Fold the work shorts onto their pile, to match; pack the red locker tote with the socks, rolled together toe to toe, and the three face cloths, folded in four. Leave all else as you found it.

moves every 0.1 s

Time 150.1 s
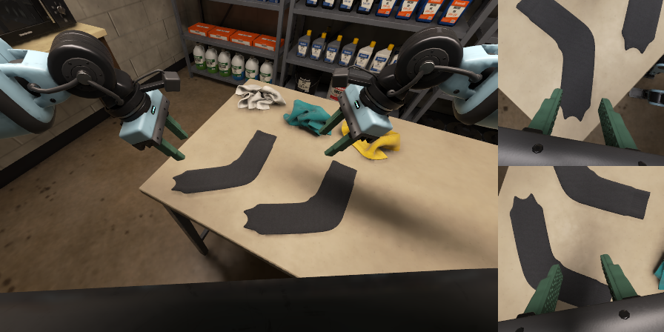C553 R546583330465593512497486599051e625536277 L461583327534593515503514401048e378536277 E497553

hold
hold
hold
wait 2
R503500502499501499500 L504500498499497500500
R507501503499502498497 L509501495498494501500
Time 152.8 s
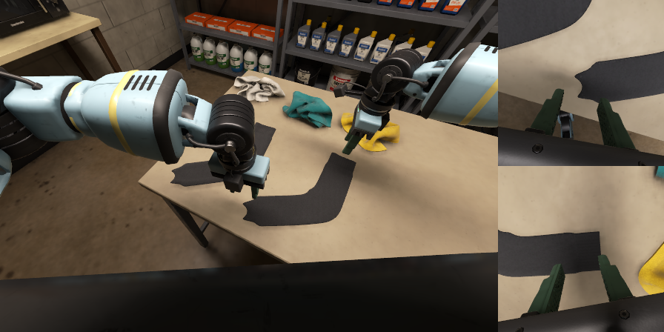C555 R573607342496600496543505590045e620540283 L497607305506600501595495470045e418540299 E497554

R507521503499505498500 L512521494498482501500
R505523503500505500500 L511523495498483500500e512511502
R504522502500504500500 L508522495499485499500
R503519501500503500500 L506519497500487500500
R502515501500502500500 L504515498500490500500
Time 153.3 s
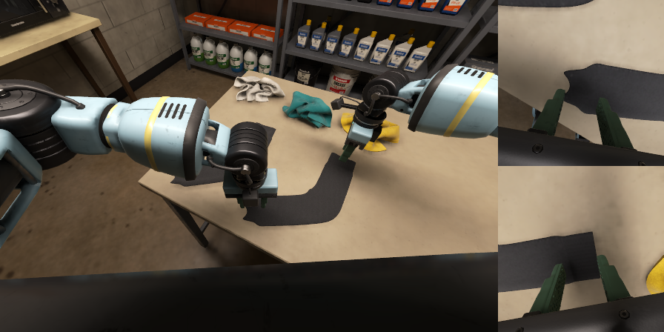C555 R576619343497600495550505586042e618545284 L502619303505600500600495500042e424546300 E497554

R502510501500502500500 L504510498499493500500
R501505501 L502505499
L501502500500499500500
L500500500
hold
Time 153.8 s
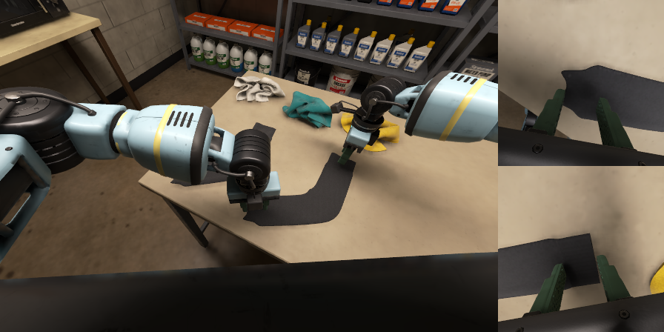C555 R576621344497600495551505586042e618546285 L503621302505600500600495506042e425548300 E497554

hold
R500501500 L500501500
R500503500 L499503500
R500504500 L499505500
R500505500 L500506501
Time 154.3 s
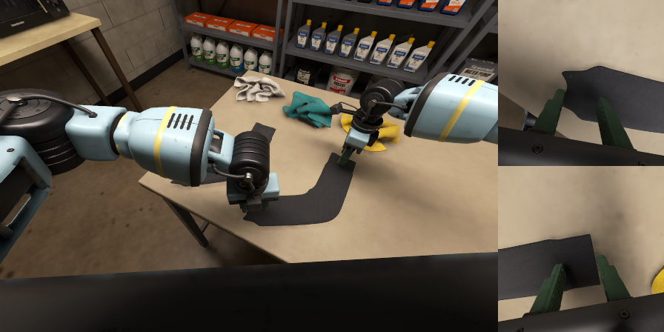C555 R576622344497600495551505586042e618547285 L503623302505600500600495506042e425549300 E497554

R500506500 L500508500
R500507500 L500508500
R500507500 L500507500
R500505500 L500506500
R500504500 L499505500
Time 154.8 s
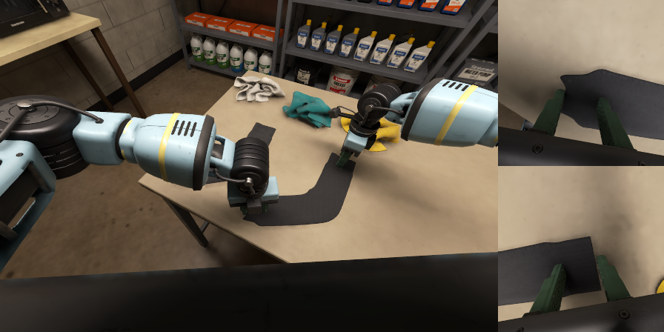C555 R576626344497600495552505586042e618548285 L503626302505600500600495506042e425551300 E497554

L499503500
L500502500
R500501500
hold
hold
R500502500 L500502500
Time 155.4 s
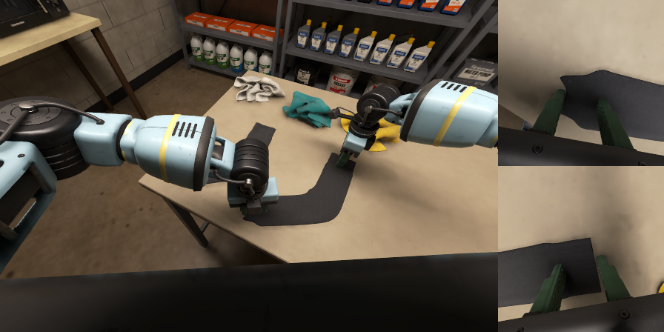C555 R576626344497600495552505586042e617549285 L503627302505600500600495506042e426552300 E497554

R500503500 L500503500
R500503500 L500504500
hold
hold
R499503499500500500492 L501504500500500499492
R499503498500500500490 L502504500500500499490
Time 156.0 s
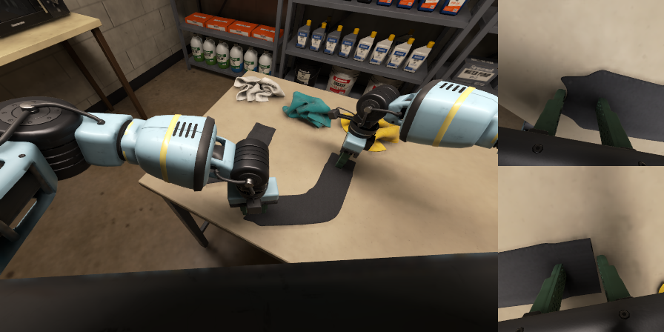C554 R576627344498600496552504586040e617549285 L503627302505600500600495506035e426552300 E497554

R498503497 L503503500500500500495
R499503497499500500492 L503504500500500500490
R499503497 L503503501500500499495
R500503498500500500496 L503503501500500499497
R499503498 L503503501
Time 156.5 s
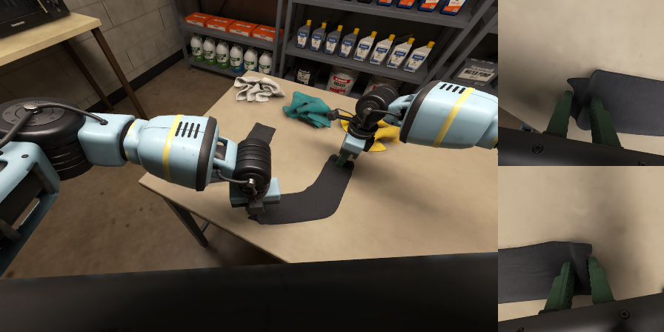C554 R575627343497600496551505586020e618549285 L504627302505600500600495506020e427552300 E497554

R499503498500500500494 L503503500500500500494
R499503497 L503503500
R500504497500500500495 L503503500500500500495
R500504497 L503503500
R500504497500500500497 L503503500500500500497
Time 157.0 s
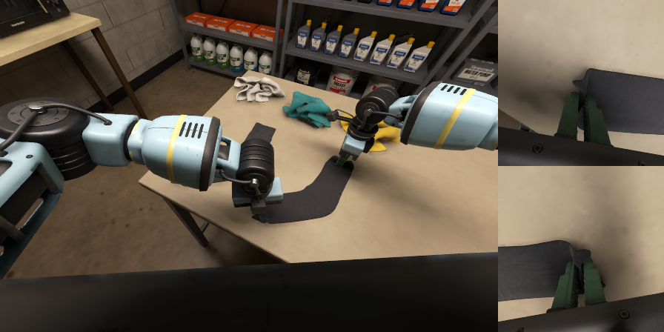C554 R575627342497600496551505586009e618549284 L506627303505600501600495506009e428553300 E497554

R499504497 L503503500
R500504497 L503503500
R499504497 L503504500
R499504497
L502504500
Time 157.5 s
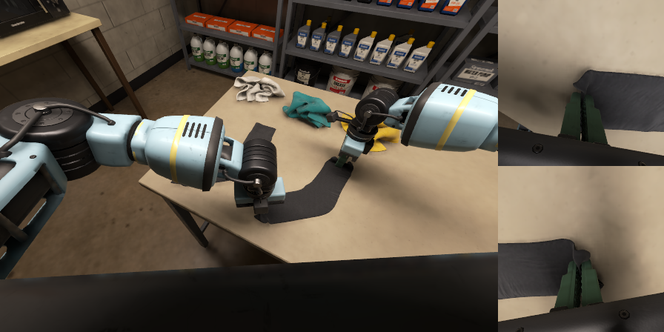C554 R574627341497600496551505586004e619549284 L507627303505600501600495506004e429553300 E497554

hold
R501504499
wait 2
R500499500 L499498501
R499494500 L498492501
R496485503501500499500 L496484502500499500500
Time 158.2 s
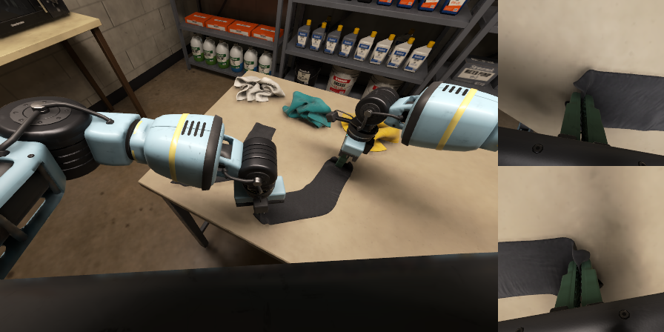C555 R574626340497600496551505586004e619548284 L507627302505600500600495506004e429552300 E497554

R494479504 L494478502500499501500
R491479506502499499500 L492478503
R490484506502499499500 L490482505500499501500
R487488509502499499500e491491508 L487487506
R484490510502499498500 L485490508499499502500
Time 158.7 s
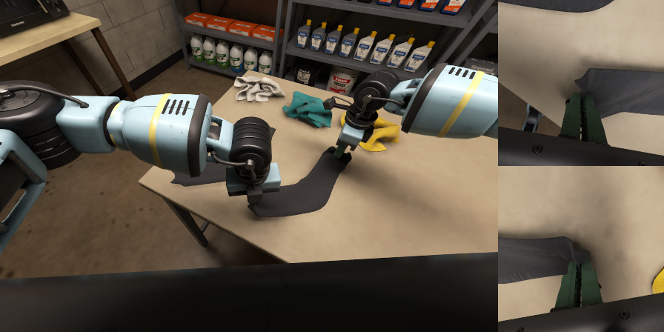C555 R569616344499600499550501586004e616544286 L502616305504600501600496508004e424546300 E497554

R480492512503499498500 L482492509499499502500e487490498
R478493513503499499500 L479493510500499502500
R477494514503499499500 L477494510500499501500
R476495515503498498500 L476496511500499501500
R474496515503498498500 L475496513500498502500
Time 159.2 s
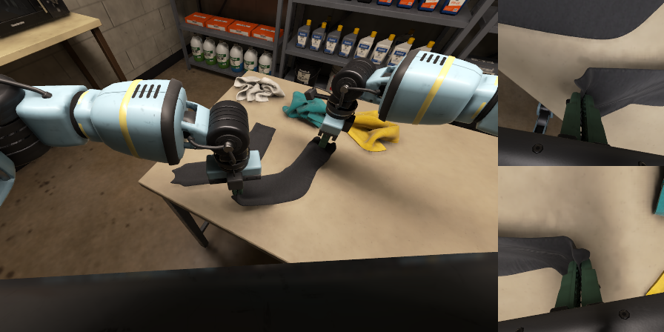C555 R559613350502600504549496587004e607542293 L492613310501600500600499510004e415542298 E497554

R473496516503499498500 L475496513
R474497516503499499500 L475497512500499502500
R474498515504499499500 L476498512500499502500
R475499514504499498500 L476500512
R476500514504499498500 L477501511500498501500
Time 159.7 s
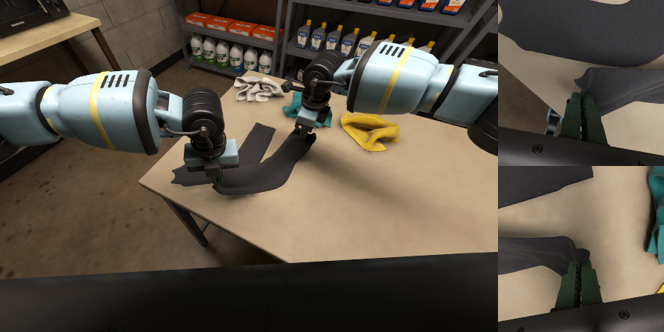C555 R543611359505599510546488588004e593542300 L478611317498600500599502512004e406541295 E497554

R476502515504498498500 L477502511499498502500
R476503515504498499500 L477502511499498502500
R475503515504498499500 L476503512500498502500
R475503515504499498500 L476503512500499502500e489497495
R475504514504499498500 L477504511500499502500e490497495
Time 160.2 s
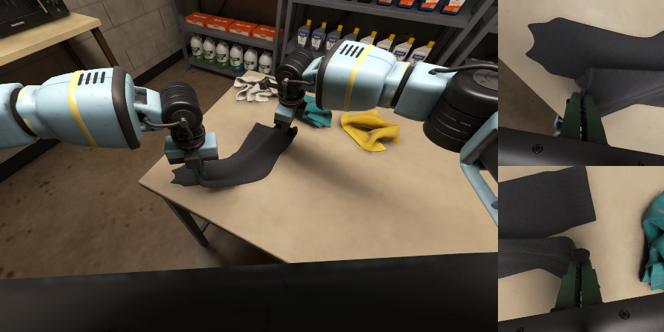C554 R530612368508598517543481588004e579544305 L465612323495600499599505515004e399540292 E497554

R476506514504498498500 L478505511500498502500
R477505514504498498500 L478506511500498502500
R479507513504498498500 L479508510500499502500
R480508512504499499500 L481508509500499502500
R483511511503499499500 L484510508
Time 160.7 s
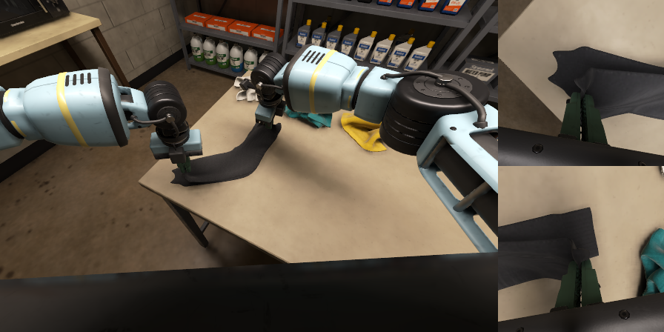C555 R519615374511597523540474588004e563547306 L454615328492600499598508517004e395541290 E497554

R486513509 L487513507
R489514507 L490515505500499500500
R493512504 L493513503
R496509503 L495509502
R498505501 L498504501
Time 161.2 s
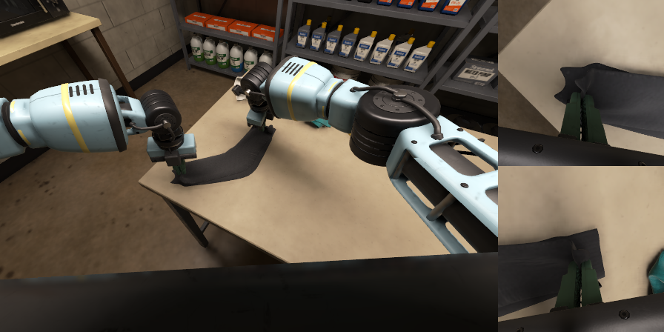C555 R513622378511596525539473588004e553552305 L449622331491600498598509519004e393545289 E497554

R499502500
L500500500
hold
L500501500
R500502501 L499502500
R500503501 L499504500
